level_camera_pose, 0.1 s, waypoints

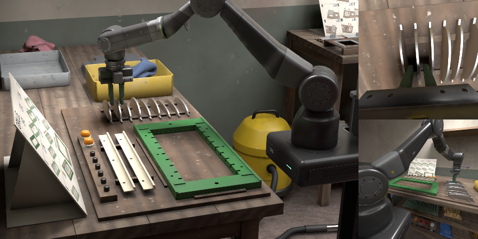R -215 695 1957, 0 100 0, 95 0 30, 23. Base. Camera 1625, 0 36 93, 100 0 0
R446674739500600500595500530023 B500500500

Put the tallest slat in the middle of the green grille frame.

R446676739500600500596500529023 B501500500
